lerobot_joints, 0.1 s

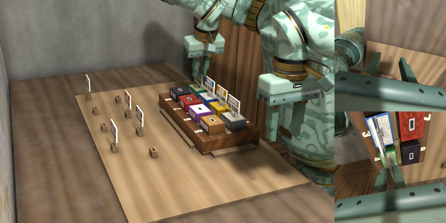R joints 123 41 -95 138 -117 125 -37, 357 -202 124, 0 -26 -97, 100 -1 0, 17. L joints 122 69 -88 133 149 -122 16, 393 265 158, 0 1 -100, 100 -2 0, 45. Torso joints 210. Base. Camera 865 855 541, -32 -85 -42, -93 36 -1
{"right_j1.pos": 123.0, "right_j2.pos": 40.8, "right_j3.pos": -94.8, "right_j4.pos": 138.0, "right_j5.pos": -117.1, "right_j6.pos": 124.7, "right_j7.pos": -37.1, "right_grip.pos": 15, "left_j1.pos": 122.2, "left_j2.pos": 69.2, "left_j3.pos": -88.4, "left_j4.pos": 132.7, "left_j5.pos": 149.1, "left_j6.pos": -122.1, "left_j7.pos": 16.1, "left_grip.pos": 41, "t1.pos": 209.5, "forward.pos": 0.0, "left.pos": 0.0, "turn_left.pos": 0.0}

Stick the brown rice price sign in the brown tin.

{"right_j1.pos": 126.8, "right_j2.pos": 41.4, "right_j3.pos": -93.4, "right_j4.pos": 135.9, "right_j5.pos": -114.2, "right_j6.pos": 126.9, "right_j7.pos": -41.0, "right_grip.pos": 15, "left_j1.pos": 122.2, "left_j2.pos": 69.2, "left_j3.pos": -88.4, "left_j4.pos": 132.7, "left_j5.pos": 149.1, "left_j6.pos": -122.1, "left_j7.pos": 16.1, "left_grip.pos": 41, "t1.pos": 209.6, "forward.pos": 0.1, "left.pos": 0.0, "turn_left.pos": 0.0}
